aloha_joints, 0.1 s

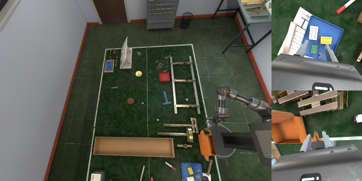R joints 92 38 -117 131 -54 -26 -6, 421 -186 123, 21 23 -95, 3 -97 -23, 36. L joints 94 41 -116 88 -55 -12 -37, 635 356 133, 34 4 -94, 12 -99 0, 56. Torso joints 757. Base. Camera 1119 -72 1584, 9 -37 -93, -99 0 -10
[1.646, 0.712, -2.018, 1.532, -0.967, -0.214, -0.642, 0.51, 1.612, 0.662, -2.037, 2.282, -0.944, -0.456, -0.106, 0.33, 0.757, 0.000, 0.000, 0.000]

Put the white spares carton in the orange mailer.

[1.582, 0.662, -2.041, 1.358, -0.879, -0.200, -0.663, 0.48, 1.606, 0.663, -2.038, 2.278, -0.941, -0.460, -0.112, 0.33, 0.759, 0.000, 0.000, 0.000]
